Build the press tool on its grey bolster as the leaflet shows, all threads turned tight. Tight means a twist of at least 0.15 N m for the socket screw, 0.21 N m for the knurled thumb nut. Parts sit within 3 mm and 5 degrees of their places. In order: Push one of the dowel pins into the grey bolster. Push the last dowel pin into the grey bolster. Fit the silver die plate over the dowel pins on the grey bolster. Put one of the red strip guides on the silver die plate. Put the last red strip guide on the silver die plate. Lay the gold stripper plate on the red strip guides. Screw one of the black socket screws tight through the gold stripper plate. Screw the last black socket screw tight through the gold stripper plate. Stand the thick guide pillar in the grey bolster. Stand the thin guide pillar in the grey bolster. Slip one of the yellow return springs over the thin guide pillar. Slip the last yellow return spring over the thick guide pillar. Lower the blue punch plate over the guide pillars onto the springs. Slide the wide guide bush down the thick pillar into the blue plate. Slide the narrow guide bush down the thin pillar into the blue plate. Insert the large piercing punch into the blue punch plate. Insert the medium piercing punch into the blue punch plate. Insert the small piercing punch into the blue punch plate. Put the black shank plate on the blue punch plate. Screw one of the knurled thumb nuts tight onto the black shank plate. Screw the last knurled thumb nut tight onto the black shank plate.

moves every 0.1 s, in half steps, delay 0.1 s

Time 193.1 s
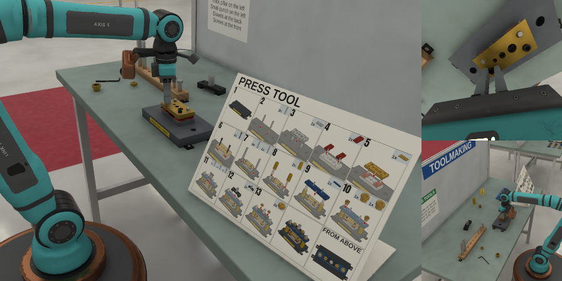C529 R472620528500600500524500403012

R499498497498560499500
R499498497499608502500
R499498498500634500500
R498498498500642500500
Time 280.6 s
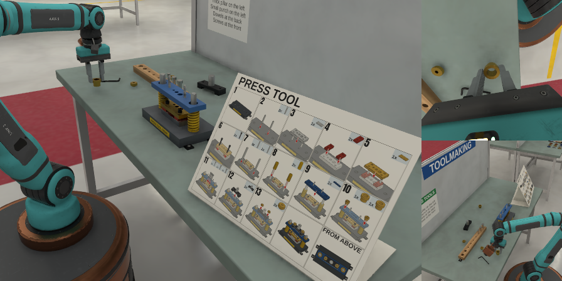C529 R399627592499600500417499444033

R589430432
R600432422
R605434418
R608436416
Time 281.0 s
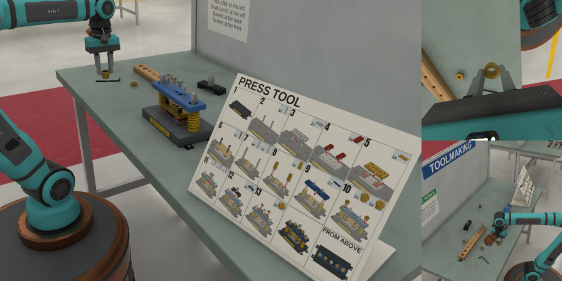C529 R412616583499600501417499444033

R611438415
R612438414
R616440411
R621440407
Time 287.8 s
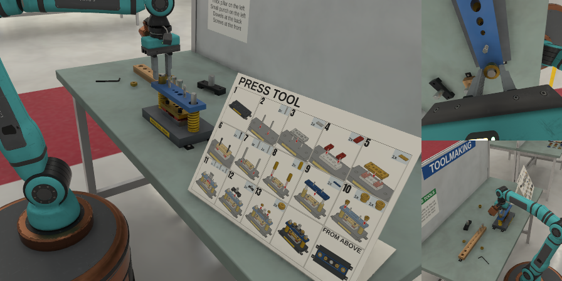C529 R467605542501600500417501444033

hold
hold
R501502498
hold
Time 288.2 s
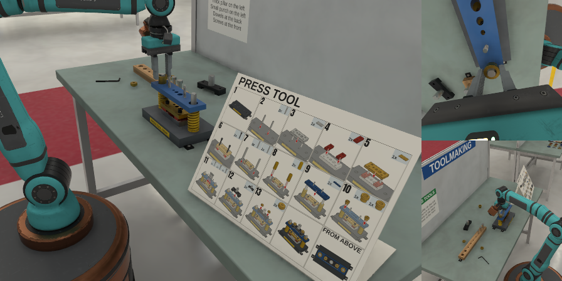C529 R467605542500600500417500444033

R502502497
hold
R502502494
R497502493
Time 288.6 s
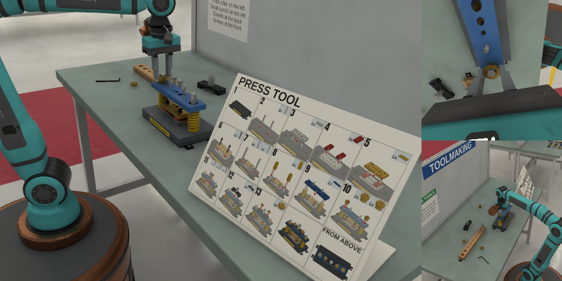C529 R467605542500600500417500444033

hold
R494502494
R494502494
R493502493
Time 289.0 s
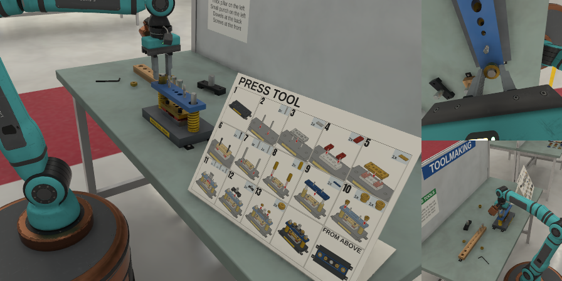C529 R467605541500600501417501444033

R493502496
R494502498
R496502499
R496502502
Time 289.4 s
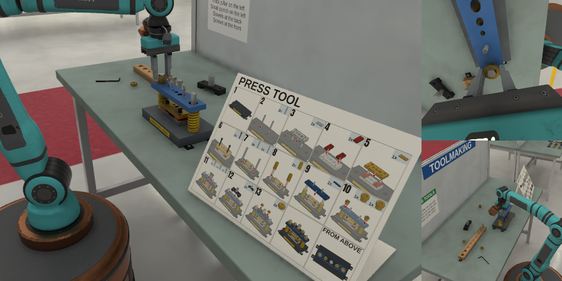C529 R466605541501600501417501444033

hold
R499502502
R501502503
R502502501
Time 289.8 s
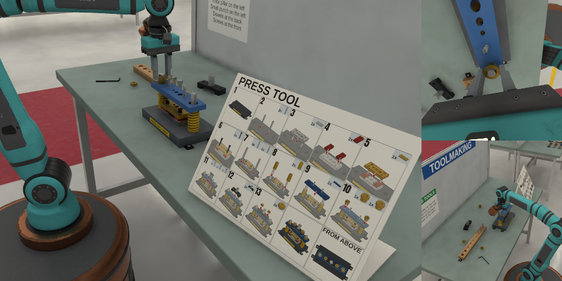C529 R466605541501600500417501444033

R501502503
R499502502
hold
hold
R502502501
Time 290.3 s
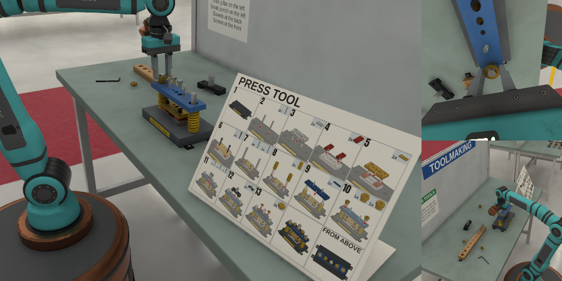C529 R466605542500600500417500444033

R503502502
hold
R503502502
R503502499
R502502497
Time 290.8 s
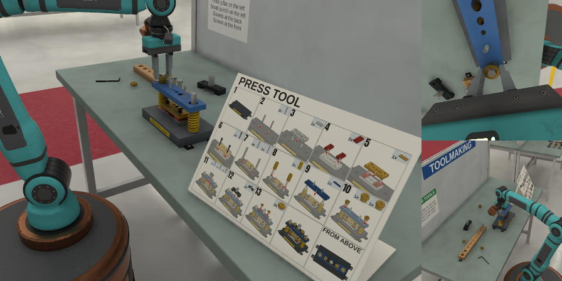C529 R467605542500600500417500444033

R503502495
R503502492
hold
R501502491
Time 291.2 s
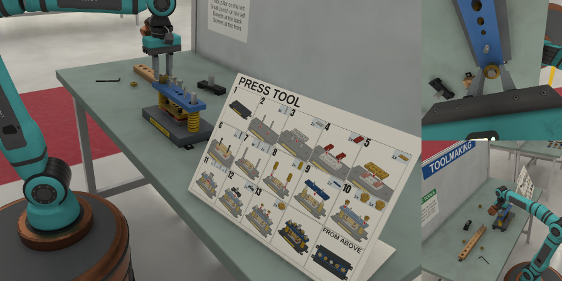C529 R467605542499600500417500444033

R499502490
R499502487
R498502489
R496502492
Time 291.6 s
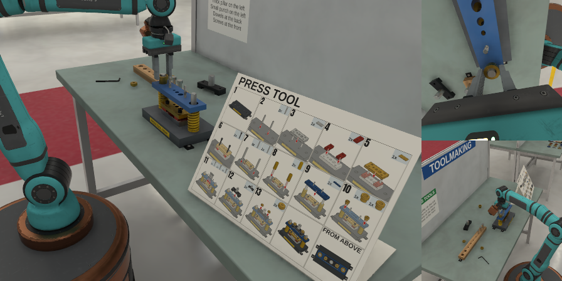C529 R467605541500600501417501444033

R494502494497500501500
R493502496
R496502499497498501500
R499500497
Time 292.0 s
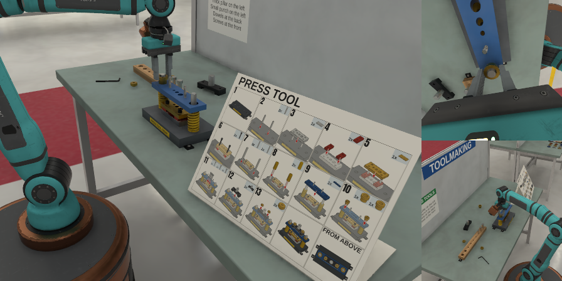C529 R467605541500600501417500444033

hold
R501502496
R499502497
R501504498
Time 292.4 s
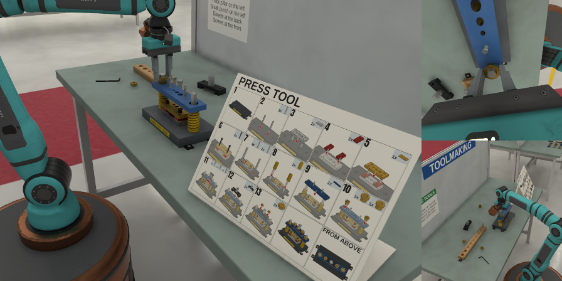C529 R467606541500600500418500443033

R498502499500500500500
R498502499
R498502499502500501500
R498502499
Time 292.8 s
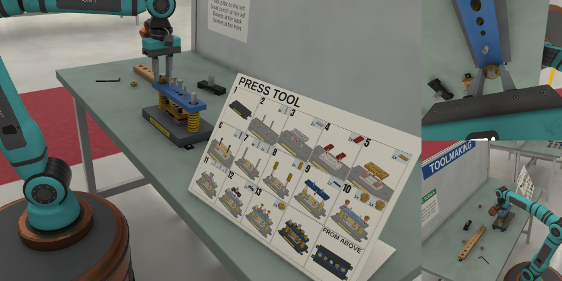C529 R467606541500600500418500443033

R498504499
hold
R498504499
hold
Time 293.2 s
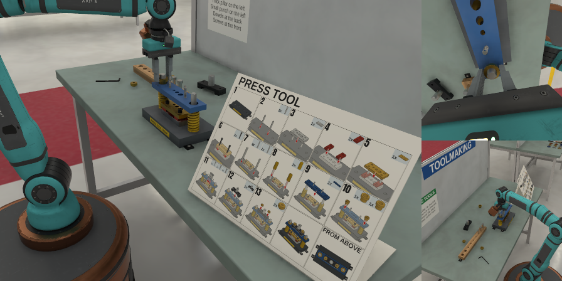C529 R467607541499600501418500443033

R498504499
hold
R498502499501498503500
R498502499
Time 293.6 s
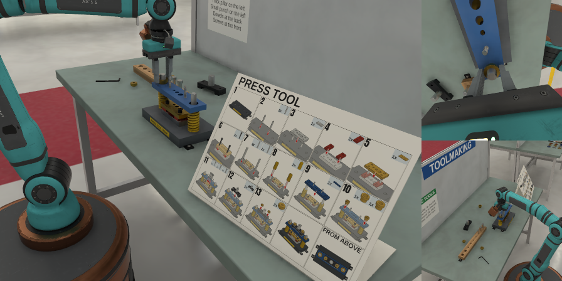C529 R467608541499600501418500443033

R498502499
R497504498500500500500
hold
R497502498
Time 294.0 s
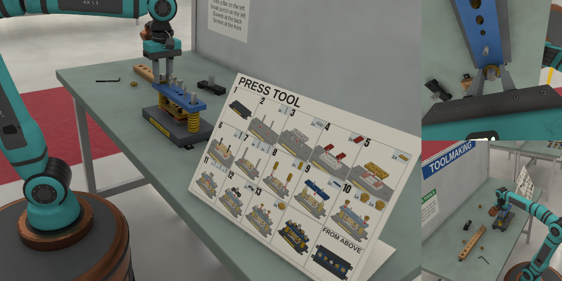C529 R467608541498600501418499443033

R498502499499500502500
R498502499
R498502499
R498504499
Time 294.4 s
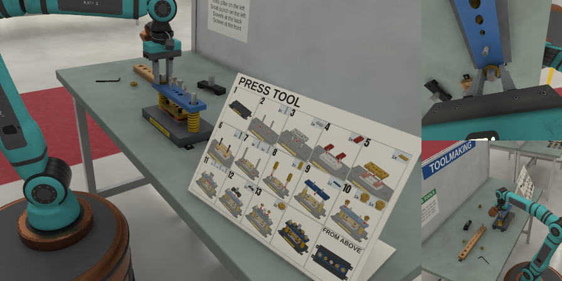C529 R467609541498600500418499443033

hold
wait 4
R499502497500500500500
hold
hold
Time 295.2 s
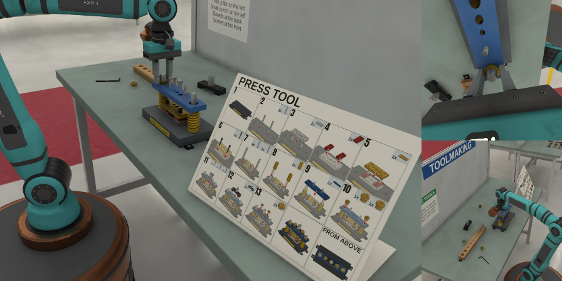C529 R467609541498600500418499443033

hold
R498498499
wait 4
R500498500499502497500
R500498500501504496500
hold
hold
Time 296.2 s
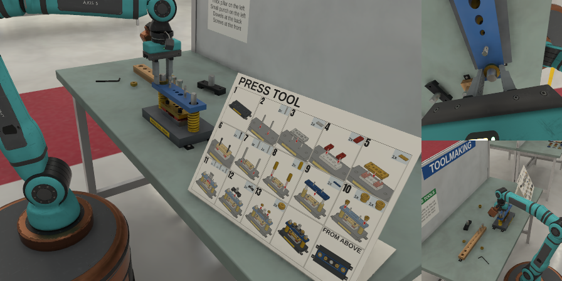C529 R467609541499600500417499444033

hold
R500498500501500498513
hold
hold
